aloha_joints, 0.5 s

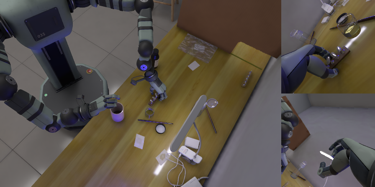R joints 97 11 25 71 -73 10 -62, 586 68 194, 32 87 -37, 23 31 92, 27, tips 13 11 91, 13 67 91, 6 36 62, -9 34 55. L joints 89 48 78 90 55 32 -37, 593 285 12, 2 -1 -100, -95 -30 -2, 37, tips 13 -13 104, 20 -63 105, 5 -63 104, -8 -34 54. Torso joints 611. Camera 942 -115 985, -37 31 -88, 60 80 3
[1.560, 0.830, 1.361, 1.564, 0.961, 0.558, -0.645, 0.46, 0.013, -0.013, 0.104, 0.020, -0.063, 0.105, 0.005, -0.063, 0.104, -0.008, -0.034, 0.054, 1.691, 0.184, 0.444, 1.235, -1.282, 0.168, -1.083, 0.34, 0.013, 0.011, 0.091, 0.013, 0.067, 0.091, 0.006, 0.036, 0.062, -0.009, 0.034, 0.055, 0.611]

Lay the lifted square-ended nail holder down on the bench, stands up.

[1.606, 0.839, 1.372, 1.588, 1.019, 0.540, -0.618, 0.55, 0.013, -0.011, 0.104, 0.020, -0.067, 0.105, 0.005, -0.067, 0.105, -0.008, -0.034, 0.055, 1.691, 0.184, 0.444, 1.236, -1.282, 0.169, -1.083, 0.34, 0.013, 0.011, 0.091, 0.013, 0.067, 0.092, 0.005, 0.036, 0.062, -0.009, 0.034, 0.055, 0.611]
